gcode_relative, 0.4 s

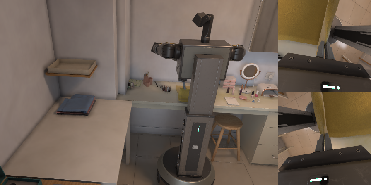R 314 -147 123, -26 22 -94, 96 -2 -27, 5. L 321 45 133, -27 -22 -94, -96 2 27, 6. Base. Camera -1608 466 1062, 89 1 -46, 2 -100 3

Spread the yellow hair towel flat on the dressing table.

T1 G91 G1 X11.6 Y-0.5 Z-27.0 A0.6 B2.2 C-0.3 S6.6
T2 G91 G1 X15.7 Y-1.0 Z-29.6 A-0.2 B1.7 C-0.2 S7.4
